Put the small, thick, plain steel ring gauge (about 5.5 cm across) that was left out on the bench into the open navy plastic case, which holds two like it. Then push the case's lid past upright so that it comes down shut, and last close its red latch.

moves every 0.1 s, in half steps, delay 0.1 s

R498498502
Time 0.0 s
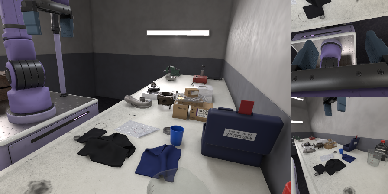C517 R432494371501600500464500407094e358415439

R512508510
R531522523500502500500
R551536535
R567544544500502500500
R573550548500504500500
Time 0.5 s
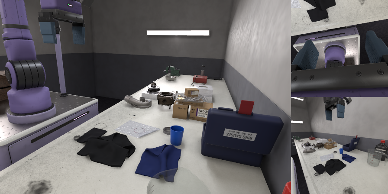C517 R441500377500600500463500407094e361415436

R577554552
R577554552500502498500
R577552550500504498500
R575550548
R575552550500502500500
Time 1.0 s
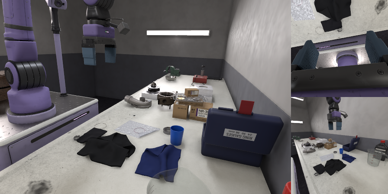C517 R462515390500600500460500409094e376415428

R575552550500504500500
R575550550
R575550550500502498500
R575550548500504498500
R575552550
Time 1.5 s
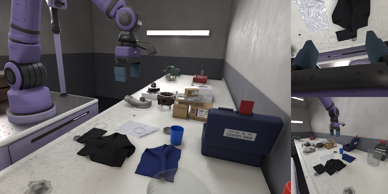C517 R484530404500600500457500410094e397420421

R573552550500502500500
R575552550500502500500
R577552548500504498500
R575552548500504498500
R575552548
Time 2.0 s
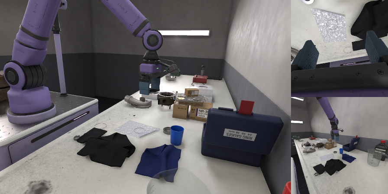C517 R505545418500600500454500411094e420430419

R571556546500504500500
R567564544500504500484
R557574538
R549584531500502498500
R537592523
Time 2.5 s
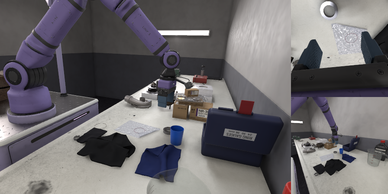C517 R523563429499600500452500412078e442444423

R526596519
R514588510
R506572504
R500544500
R498516500
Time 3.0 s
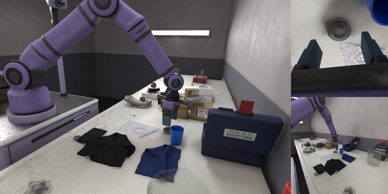C517 R529587433500600500451500413078e457460426

hold
hold
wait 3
R496496502
hold
hold
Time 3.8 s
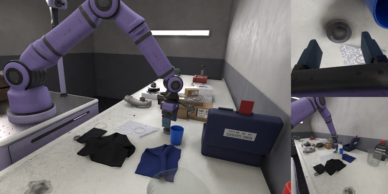C517 R529587433500600500451500413078e458461426

R498500500
R498516500
R498534500
R500542500e520528495
R500536502e518526494
R498524502
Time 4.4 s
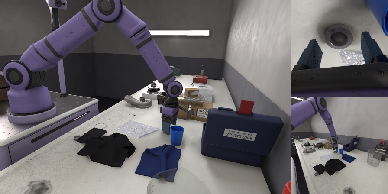C517 R529594433500600500451500413078e461465425

R498510500
R498504500
R498500500
hold
R498496500500500500462
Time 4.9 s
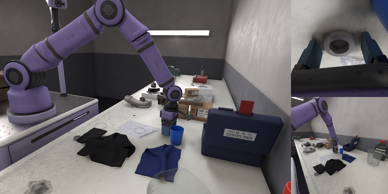C517 R529598433500600500451500413078e463468425

R498498500
hold
R498500500
hold
hold
R498470500
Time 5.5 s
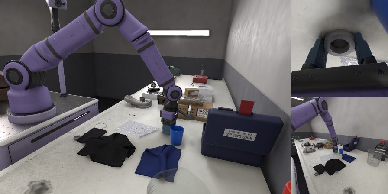C517 R529598433500600500451500413055e462467425

R498438500
R502408498
R508396492
R525398477500496500500
R541416459500492500500
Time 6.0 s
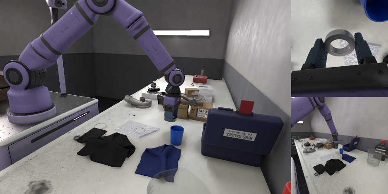C517 R530577432500600500452500412055e455458424

R560442444500488500500
R570468432500486500500
R574484426500486500500
R574490428500486500500
R562494440500488498500
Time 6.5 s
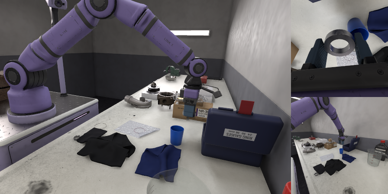C517 R549566414499600500463500407055e458462416

R543494457500490498500
R523494479
hold
R498498502
hold
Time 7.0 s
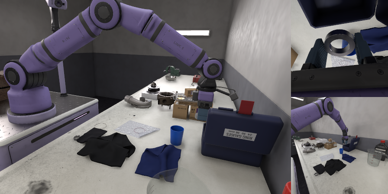C517 R557566407500600500468500405055e463471411

R498496500
hold
R510500496
R532506489498502500500
R548524483
R552548483500502500500
R540570485
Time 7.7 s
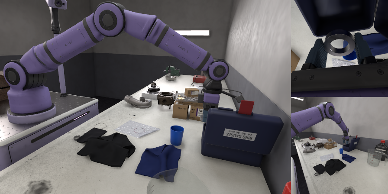C517 R564569404500600500467499406055e467479411

R520584493
R506584498
R500576500
R498558500
R496540500
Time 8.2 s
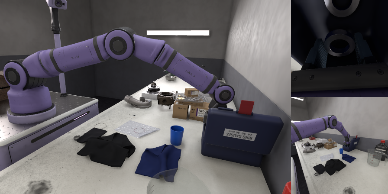C517 R570590402500600500467500406055e475498410

R498518500
R496508500
R498502500500500500511
hold
hold
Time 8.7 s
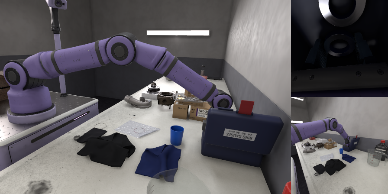C517 R570596402500600500467500406055e476501410

hold
hold
hold
R498470502
R498440502
R498414500e484456494
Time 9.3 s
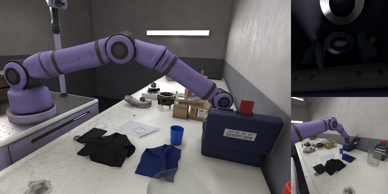C517 R570593402500600500467500406066e475500410

R496404498
R490400488500498498500
R483402478500494498460
R473408463502492496460
R467412453502490494460
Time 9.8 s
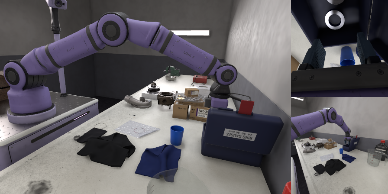C517 R567568398501600500469500405052e469485408

R463418447502490494460
R463418447502490494477
R464420443502488494500
R464428441502488494500
R462448427502488494500
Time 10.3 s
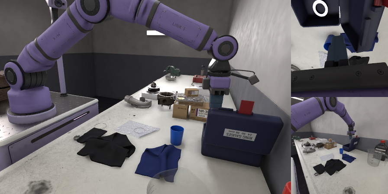C517 R558546383507600502480504402000e457467399

R462478419502490494500
R470522429502492496500
R479556449502494498500
R489566476502496498500
R494552494
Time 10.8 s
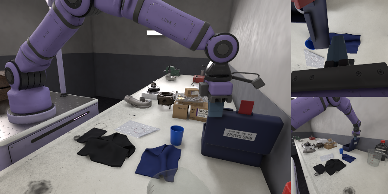C517 R551549365511599505487507401000e450465388

R498526504
hold
hold
R498498502
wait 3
R500498504
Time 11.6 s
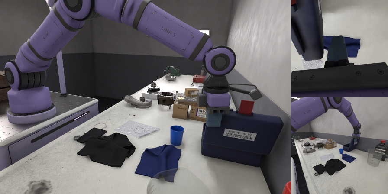C517 R550555365511599506488507401000e451467386

hold
hold
hold
R504490516
R509482530
R513478538498500500500
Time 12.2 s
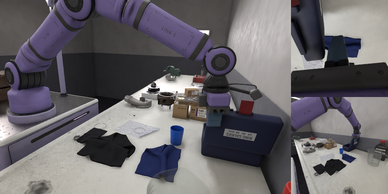C517 R551555367511599506488507401000e451467387

R511478536
R513478540
R515480544
R517482550
R518488557
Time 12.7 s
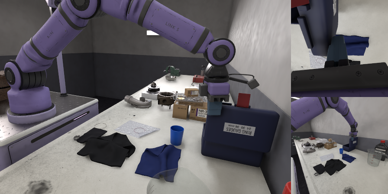C517 R555550377511599505488506401000e453465393

R518496559e513508520
R518502559
R519508553
R518514557
R517516554
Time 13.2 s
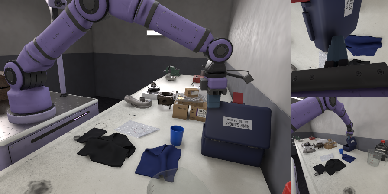C517 R560549393511599505488506401000e456466400

R517514554
R519510555
R517506552
R509502532
hold
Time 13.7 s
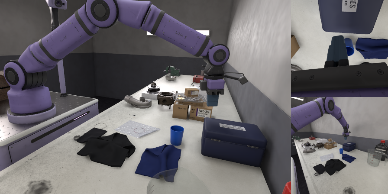C517 R565553407511599505488506401000e461470408

hold
hold
R516500500490502498540
R536504501478502495540
R550506503470502493540
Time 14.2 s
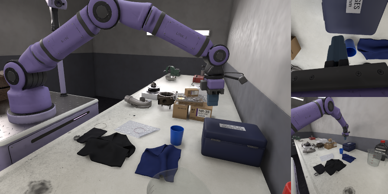C517 R567554408512599502487503401005e462471410

R556504502464502493540
R560506502462502491540
R560506502462504491528
R554504499464504491500
R550508503464502491500
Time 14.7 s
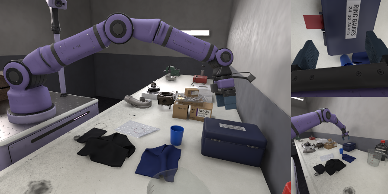C517 R583556409518594471484474405094e472485426

R540522503470502493500
R528536503476502495500
R514546500484502496500
R504552502490500498500
R498548496
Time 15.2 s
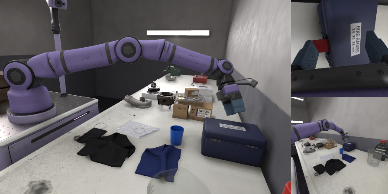C517 R593564410522583449480453414094e479504436

R494542494498500498500
R490526484
R489518478
R490514482
R494514492
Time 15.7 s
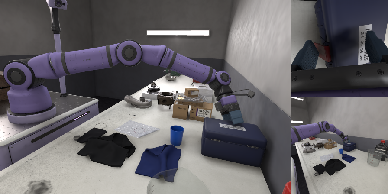C517 R592574406523582447479451415094e479506436

hold
R498502498
hold
hold
R498502498500500500488
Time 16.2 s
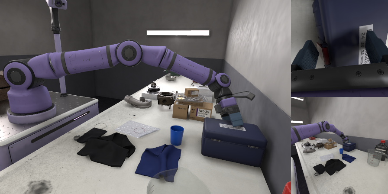C517 R591576406523582447479451416094e479507435

hold
hold
R496506498
hold
hold
R496506498502500500506
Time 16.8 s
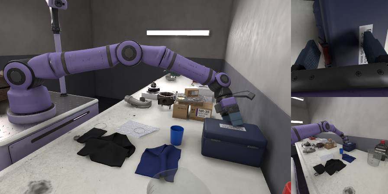C517 R591575406523581446479450416085e479507435

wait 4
R498500498502500500510
R498492500
R500472506
R502446516
R500424516500500500500
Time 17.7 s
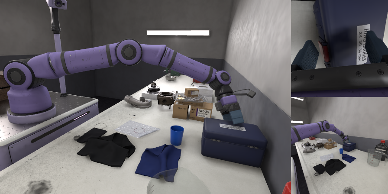C517 R592572406522582447479451415094e479506435

R490412512502500500500
R464420511510502504500
R440436516520506507500
R425444518524508507500
R423448520524508507500
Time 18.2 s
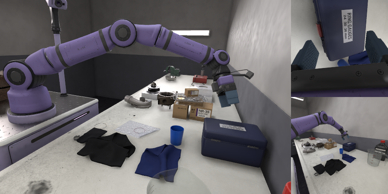C517 R583552410519587455479459412094e473487435

R436458516520506507500e461428475
R454472513516504506500
R476486503
R490494504502502500500
hold
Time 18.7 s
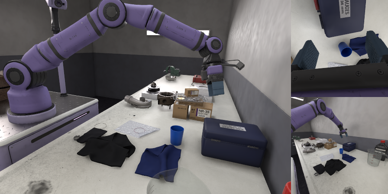C517 R571544413513593466477470408094e464469430

R498498500
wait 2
R498496500
R498496498
hold
R498498500
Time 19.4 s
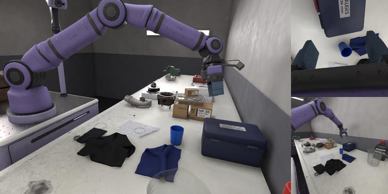C517 R571544413513593466476470408094e464469430

hold
hold
hold
hold
hold
